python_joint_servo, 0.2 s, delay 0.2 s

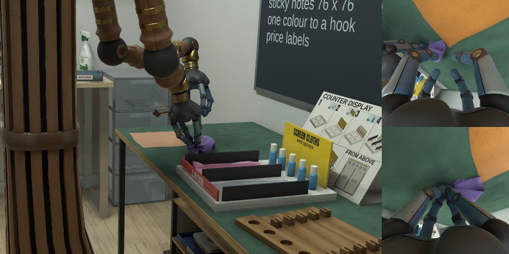R joints -17 15 -52 73 -4 -75 54, 463 209 36, 30 3 -95, 92 26 29, 0, tips 0 -9 181, 8 1 183, -2 10 183, -13 3 181. L joints 9 6 20 91 21 -107 -107, 530 351 124, 0 -42 -91, -13 90 -42, 49, tips 0 35 179, 35 0 179, 0 -34 179, -34 0 179. Torso joints 643. Base. Camera -238 -1598 548, 35 91 -23, 94 -35 4
right.servo_j([-0.299, 0.267, -0.906, 1.282, -0.066, -1.311, 0.946])
right.gripper.move(0.000)
right.move_thumb(0.000, -0.009, 0.181)
right.move_index(0.008, 0.001, 0.183)
right.move_middle(-0.002, 0.010, 0.183)
right.move_ring(-0.013, 0.003, 0.181)
left.servo_j([0.161, 0.102, 0.341, 1.581, 0.364, -1.867, -1.862])
left.gripper.move(0.049)
left.move_thumb(0.000, 0.035, 0.179)
left.move_index(0.035, 0.000, 0.179)
left.move_middle(0.000, -0.034, 0.179)
left.move_ring(-0.034, 0.000, 0.179)
torso.move(0.643)
base.move(0.000, 0.000, 0.000)

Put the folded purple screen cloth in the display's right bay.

right.servo_j([-0.246, 0.242, -0.875, 1.366, 0.008, -1.356, 0.860])
right.move_thumb(0.000, 0.016, 0.164)
right.move_index(-0.031, 0.000, 0.157)
right.move_middle(0.000, -0.027, 0.157)
right.move_ring(0.022, 0.000, 0.157)
